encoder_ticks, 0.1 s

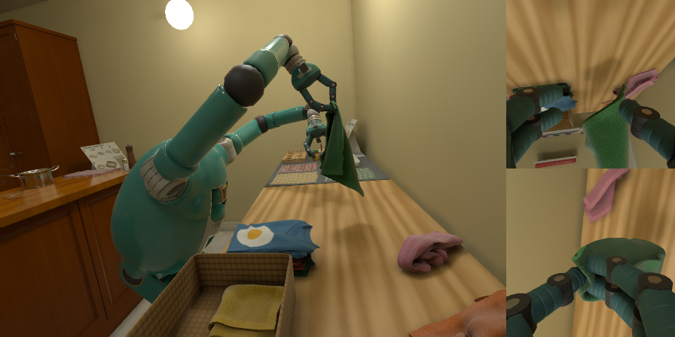R joints 155 42 -70 79 86 -113 -120, 547 -34 1162, 54 -18 -82, -84 -16 -52, 0, tips 0 -12 145, 12 4 147, -12 3 147. L joints 127 98 -83 102 -37 67 22, 516 220 989, 11 -71 -70, 99 -1 16, 50, tips 0 34 145, 12 -33 147, -12 -33 147. Torso joints 321. Base. Camera 512 -887 1156, -24 95 -18, 97 22 -12
3816,2526,1250,2949,3030,760,681,0,0,-12,145,12,4,147,-12,3,147,3495,3166,1109,3204,1625,2808,2299,50,0,34,145,12,-33,147,-12,-33,147,321,0,0,2048

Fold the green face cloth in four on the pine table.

3847,2492,1186,2905,3036,740,603,0,0,3,138,12,-8,141,-12,-10,140,3495,3166,1109,3203,1626,2808,2299,50,0,34,145,12,-33,147,-12,-33,147,321,0,0,2048
